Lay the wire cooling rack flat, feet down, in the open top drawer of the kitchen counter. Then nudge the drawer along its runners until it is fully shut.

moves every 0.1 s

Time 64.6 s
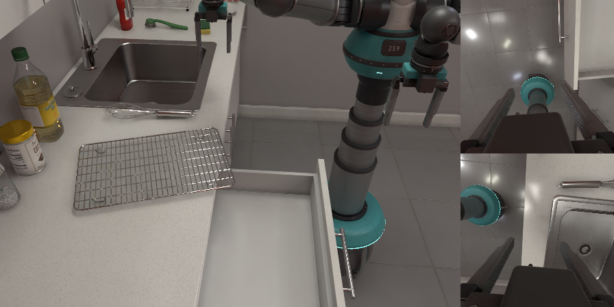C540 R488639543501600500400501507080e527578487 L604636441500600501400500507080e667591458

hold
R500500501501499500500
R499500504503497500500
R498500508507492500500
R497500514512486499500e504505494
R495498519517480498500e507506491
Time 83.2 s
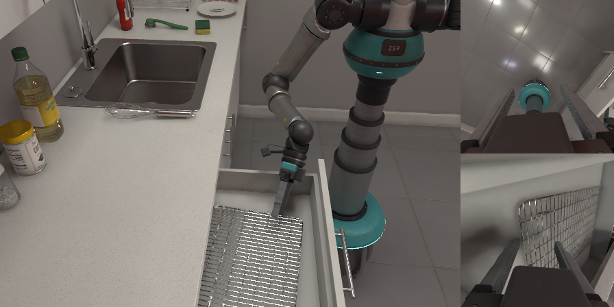C540 R533708433472573437470431434060e538666537 L668626428500600501415500447080e711585477

hold
R502497505501500499500
R504491509503500498490
R507480511504501498500
R510470510504503497479
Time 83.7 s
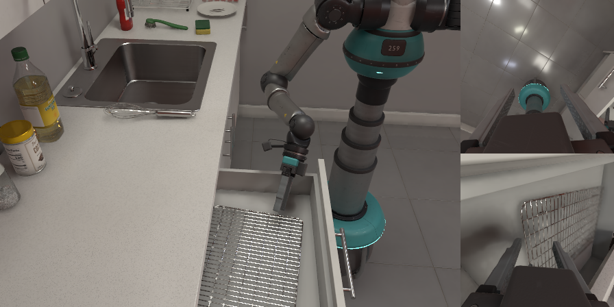C540 R535704437473575440468434432051e537665538 L668626428500600501415500447080e711585477

R515468499501508496500
R519470488497513495483
R522472482495515495500
R521472480495516496484
R521473480495516496500
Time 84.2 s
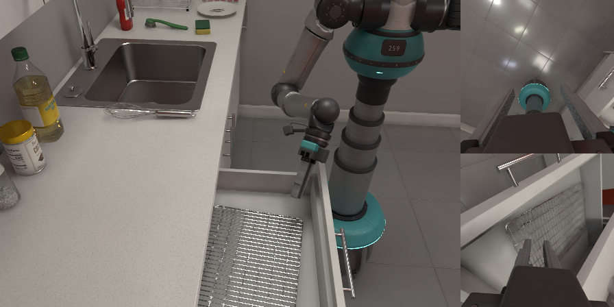C540 R545687431466575444448435444016e547668524 L668626428500600501415500447080e711585477

R522475480495516496492
R525479480495516496500
R529485480495516495500
R534492480494516495500
R539498479494516496500
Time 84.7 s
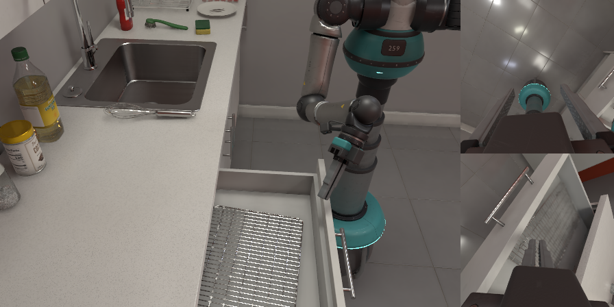C540 R560678420456573448429436470005e566668506 L668626428500600501415500447080e711585477

R541502479495515496500
R541504480495515495495
R541507480494516495500
R538513481495515496500
R527525484496511497500e516487485
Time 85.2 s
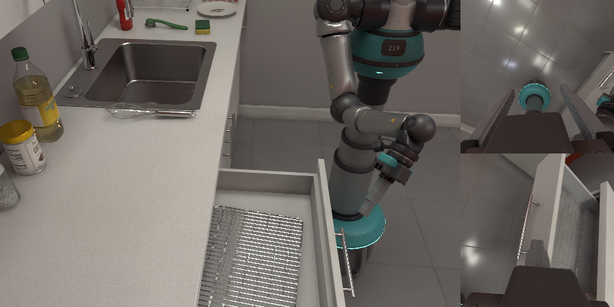C540 R582681409447572456419441499000e588660494 L668626428500600501415500447080e711585477

R512537489497507497500e500493491
R499544494e495500499
R494544497
R492543499
R492539499
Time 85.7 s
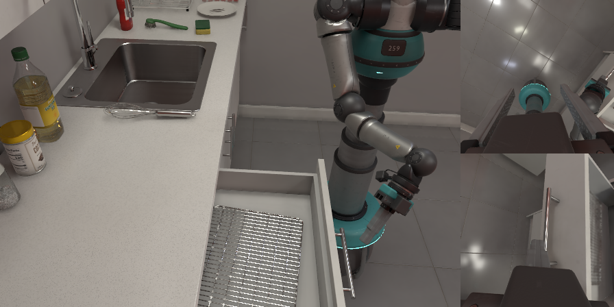C540 R583703406446572457418443506000e587659493 L668626428500600501415500447080e711585477

R494529500
R497518500
R499509500
hold
hold
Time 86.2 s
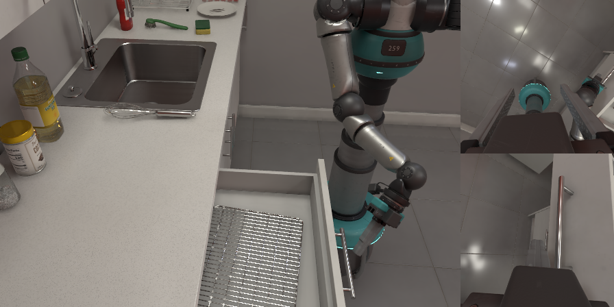C540 R581712405446572457418443506000e587659493 L668626428500600501415500447080e711585477

hold
hold
R496500500
R491500500
R484500501500501501500
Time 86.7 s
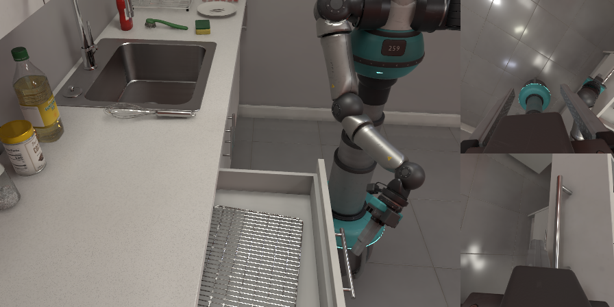C540 R579712405446572457418443506000e586659493 L668626428500600501415500447080e711585477

R477500502
R468500503500500501500
R462500503
R450500504501501502500
R450500504500501502500
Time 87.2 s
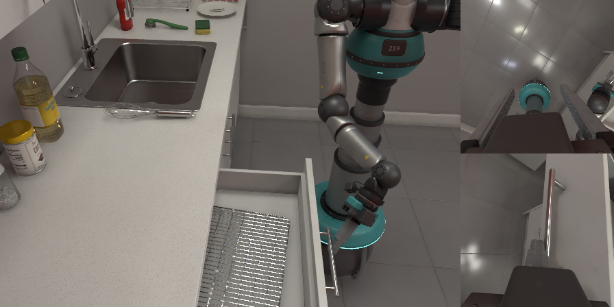C540 R563712407445572457419442506000e576663497 L668626428500600501415500447080e711585477

R453501504500500502500
R454501504500500502500
R453501504
R451501504501501502500
R452500504
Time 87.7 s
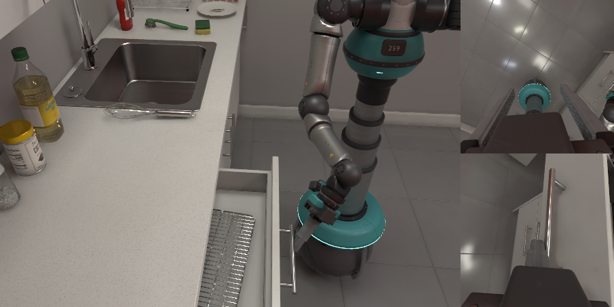C540 R539712409444571457420440506000e562664501 L668626428500600501415500447080e711585477

R453500504500501502500
R453500504
R453500504500500502500
R453500504
R453500504500501502500
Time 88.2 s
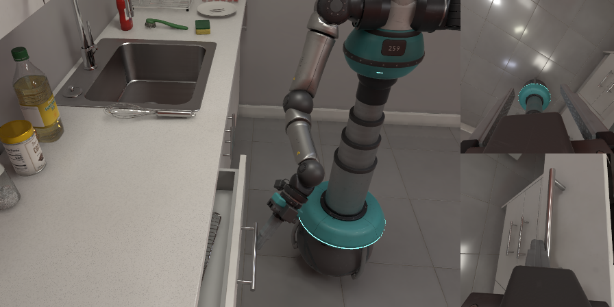C540 R515712410442569457422438505000e551662503 L668626428500600501415500447080e711585477

R454500504500501502500
R457500504
R463499504
R470499504500501501500
R479499503
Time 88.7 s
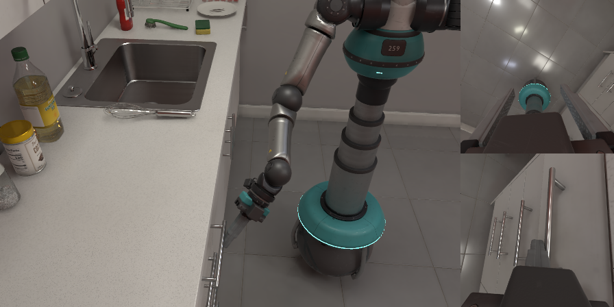C540 R495713412441568457423437506000e543658503 L668626428500600501415500447080e711585477

R487499502
R494499501500500501500
hold
L500500500
hold
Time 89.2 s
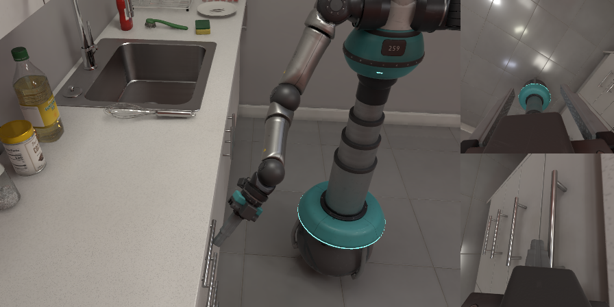C540 R491712413440568458424436506000e542657502 L668626428500600501415500447080e711585477

hold
hold
hold
hold
hold
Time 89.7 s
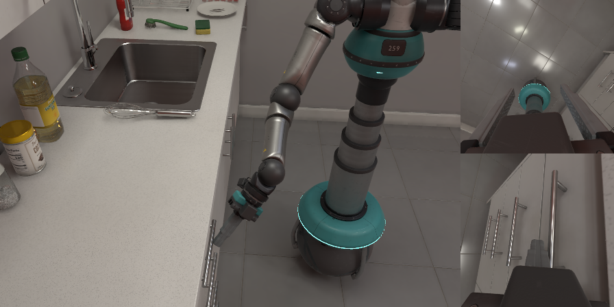C540 R491712413440568458424436506000e542657502 L668626428500600501415500447080e711585477

R507498499500500500510
R514496498500500500517
R522492498e503504503
R528488498501500500521
R526486499
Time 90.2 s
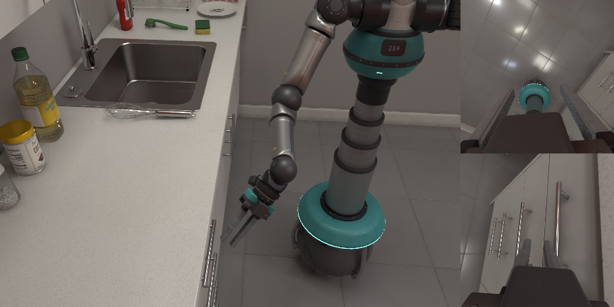C540 R500709412440568458424436506026e543659503 L668626428500600501415500447080e711585477

R523485498500500500519
R520485498
R519485498500500500519
R519484499
R519484498500500500518
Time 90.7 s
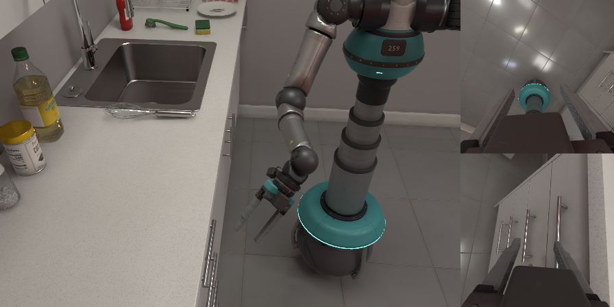C540 R512700411440568458424436506058e547661504 L668626428500600501415500447080e711585477

R519484498
R519484498500500500513
R516487498
R512490499
R507494499
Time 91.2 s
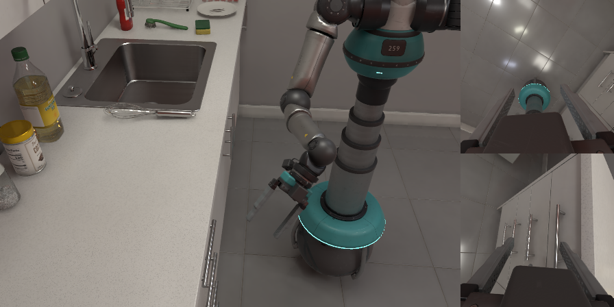C540 R521693410440568458424436506080e550661502 L668626428500600501415500447080e711585477

hold
hold
hold
hold
hold
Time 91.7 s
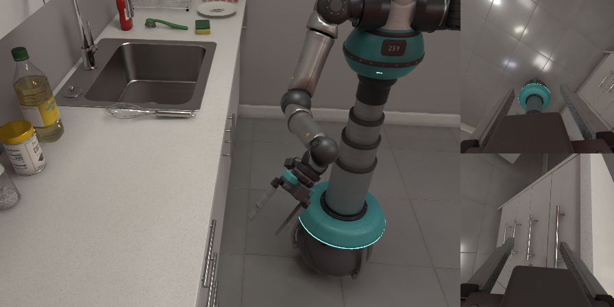C540 R521692410440568458424436506080e550661502 L668626428500600501415500447080e711585477

R499501501
hold
R499500500
hold
hold
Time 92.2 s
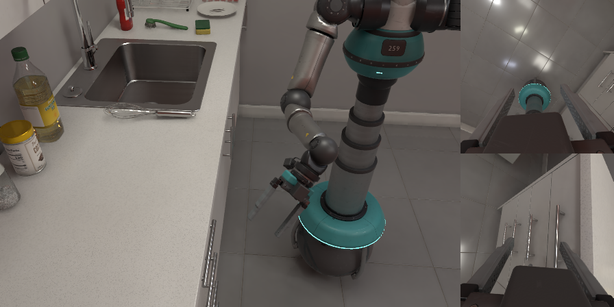C540 R521692410440568458424436506080e550661502 L668626428500600501415500447080e711585477

hold
hold
hold
hold
hold
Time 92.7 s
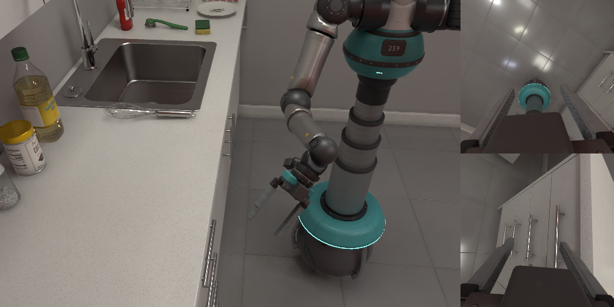C540 R521692410440568458424436506080e550661502 L668626428500600501415500447080e711585477

hold
hold
hold
hold
hold
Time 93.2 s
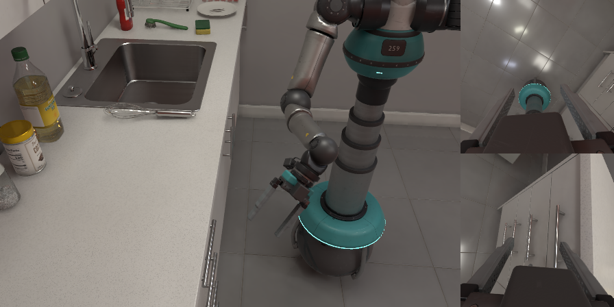C540 R521692410440568458424436506080e550661502 L668626428500600501415500447080e711585477

hold
hold
hold
hold
hold
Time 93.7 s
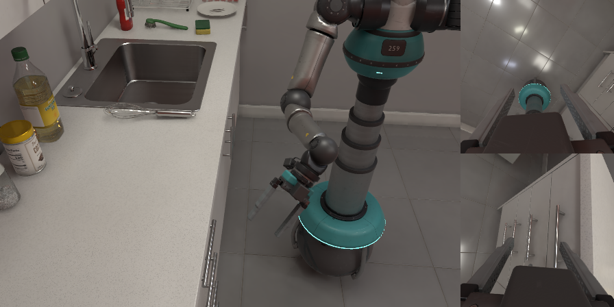C540 R521692410440568458424436506080e550661502 L668626428500600501415500447080e711585477

done
